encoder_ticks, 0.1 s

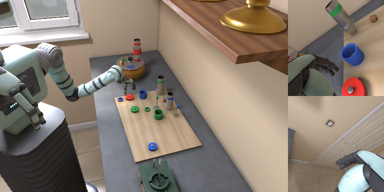R joints 124 67 -70 69 135 -121 73, 496 -262 632, 0 0 -100, 100 0 0, 81, tips 13 -10 103, 18 89 104, 3 90 105. L joints -1 12 36 118 26 -114 75, 287 543 70, 0 0 -100, -27 -96 0, 64, tips 13 -1 105, 20 -78 106, 5 -78 105. Torso joints 353. Base. Camera 841 -446 920, -33 71 -62, 91 42 0
3457,2809,1247,2837,3583,671,2874,81,13,-10,103,18,89,104,3,90,105,2032,2185,2459,3390,2344,750,2899,64,13,-1,105,20,-78,106,5,-78,105,353,0,0,2048

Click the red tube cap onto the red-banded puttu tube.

3457,2809,1247,2836,3583,671,2874,81,13,-10,103,18,89,104,3,90,105,2028,2185,2457,3386,2341,759,2899,65,13,-1,105,20,-78,105,5,-78,105,353,0,0,2048
